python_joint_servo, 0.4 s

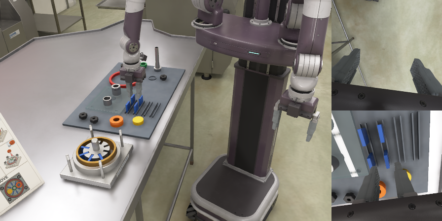R joints 24 37 38 92 0 14 -44, 384 -337 910, 0 0 -100, -34 94 0, 30. L joints 21 26 27 108 0 19 -21, 374 311 994, 0 0 -100, 0 100 0, 94. Torso joints 828. Base. Camera 1240 497 1630, -65 -51 -56, -60 80 -3
right.servo_j([0.427, 0.638, 0.660, 1.603, -0.002, 0.238, -0.771])
right.gripper.move(0.030)
left.servo_j([0.372, 0.452, 0.473, 1.885, 0.002, 0.332, -0.373])
left.gripper.move(0.094)
torso.move(0.828)
base.move(0.000, 0.000, 0.000)

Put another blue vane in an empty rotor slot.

right.servo_j([0.422, 0.646, 0.656, 1.594, -0.008, 0.245, -0.760])
left.servo_j([0.371, 0.463, 0.470, 1.873, 0.001, 0.339, -0.372])
base.move(-0.055, -0.020, 0.000)
